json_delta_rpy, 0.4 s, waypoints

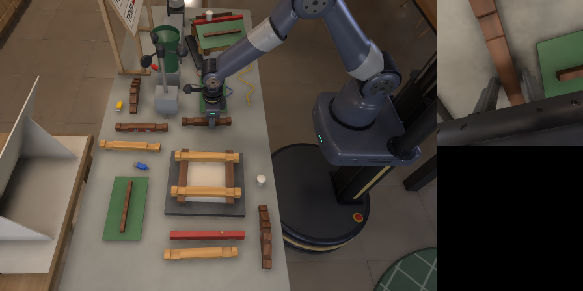R 552 -8 17, -1 -1 -100, 3 -100 0, 40. Base. Camera 581 667 839, -5 -57 -82, -100 2 5

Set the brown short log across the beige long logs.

{"arm": {"position": {"x": 0.9, "y": -0.4, "z": 0.0}, "grip": 0.00}}
